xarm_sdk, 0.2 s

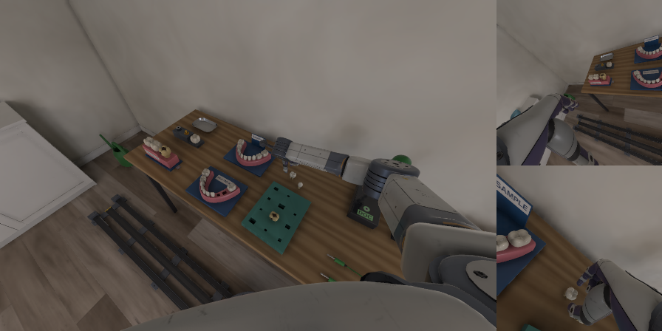R 619 -313 97, -10 -8 -99, 66 -75 -1, 22, tips 15 21 124, 15 72 125, 6 44 74, -10 40 66, -22 39 60. L 372 457 499, 0 0 -100, -100 0 0, 96, tips 15 12 123, 21 -106 124, 4 -106 125, -13 -107 122, -28 -104 102. Base. Head -11 50. Camera 126 -15 745, 64 -12 -76, -19 -98 0
right.set_servo_cartesian([618.7, -312.6, 96.6, -179.6, 7.1, 41.6])
right.set_gripper_position(192)
right.move_thumb(15.1, 21.2, 124.4)
right.move_index(15.3, 72.0, 125.4)
right.move_middle(6.4, 43.6, 73.9)
right.move_ring(-10.3, 39.9, 66.1)
right.move_little(-21.5, 38.9, 59.5)
left.set_servo_cartesian([372.0, 456.5, 498.7, -180.0, 0.0, -90.1])
left.set_gripper_position(850)
left.move_thumb(15.0, 12.0, 123.1)
left.move_index(21.1, -105.7, 124.2)
left.move_middle(4.0, -106.2, 125.3)
left.move_ring(-12.6, -106.9, 121.5)
left.move_little(-28.2, -104.4, 102.2)
base.move(0.0, 0.0, 0.0)
head.move(-11.1, 49.6)

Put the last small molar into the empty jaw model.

right.set_servo_cartesian([621.9, -336.8, 91.7, -179.9, 8.2, 39.0])
right.move_thumb(15.3, 21.0, 124.4)
right.move_index(15.2, 72.1, 125.3)
right.move_middle(6.4, 43.7, 73.3)
right.move_little(-21.4, 39.0, 60.1)
left.set_servo_cartesian([372.0, 457.0, 497.9, -180.0, 0.0, -90.1])
base.move(0.1, 0.1, 0.0)
head.move(-11.0, 49.6)
